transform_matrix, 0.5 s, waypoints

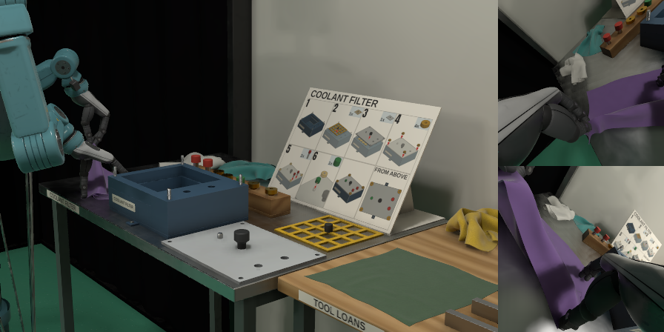R 330 -67 18, 7 -2 -100, 93 -35 8, 79, tips 14 0 126, 21 92 127, 4 96 126. L 388 109 111, -24 0 -97, -97 1 24, 0, tips 19 -43 123, 22 -56 126, 5 -47 122. Base. Camera -447 -1663 511, 60 76 -24, 79 -62 0
right matrix: 0.348 0.935 0.073 0.330 0.937 -0.347 -0.023 -0.067 0.004 0.077 -0.997 0.018; gripper: 0.079; thumb: 0.014 0.000 0.126; index: 0.021 0.092 0.127; middle: 0.004 0.096 0.126
left matrix: -0.009 -0.971 -0.238 0.388 -1.000 0.010 -0.004 0.109 0.006 0.238 -0.971 0.111; gripper: 0.000; thumb: 0.019 -0.043 0.123; index: 0.022 -0.056 0.126; middle: 0.005 -0.047 0.122
base: 0.000 0.000 0.000

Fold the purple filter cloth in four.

right matrix: 0.349 0.933 0.088 0.323 0.937 -0.347 -0.035 -0.066 -0.002 0.094 -0.996 0.015; gripper: 0.068; thumb: 0.015 0.005 0.124; index: 0.021 0.089 0.126; middle: 0.004 0.086 0.125
left matrix: -0.009 -0.971 -0.239 0.388 -1.000 0.010 -0.004 0.109 0.006 0.238 -0.971 0.110; thumb: 0.020 -0.070 0.109; index: 0.020 -0.033 0.115; middle: 0.005 -0.043 0.120
